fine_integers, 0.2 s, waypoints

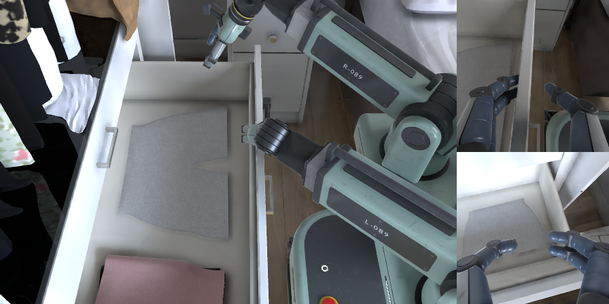R 511 -462 629, 49 -12 -86, -19 -98 3, 45, tips 0 -32 130, 12 30 131, -12 30 131. L 370 -283 527, 1 -67 -74, -100 -1 -1, 37, tips 0 27 146, 12 -26 147, -12 -26 147. Camera 437 457 1383, 2 -62 -78, -100 -2 -1
51116,-46230,62884,29414,-2711,7998,4484,0,-3158,12982,1151,3035,13053,-1152,3035,13053,37035,-28282,52664,17972,-17916,7027,3657,0,2749,14552,1152,-2619,14686,-1151,-2618,14686

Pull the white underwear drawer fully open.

51092,-46235,62891,29409,-2709,7982,4570,0,-3164,12972,1151,3066,13062,-1152,3066,13062,36224,-28249,52655,17942,-17931,6891,2444,0,2757,14549,1151,-1949,14458,-1152,-1947,14458
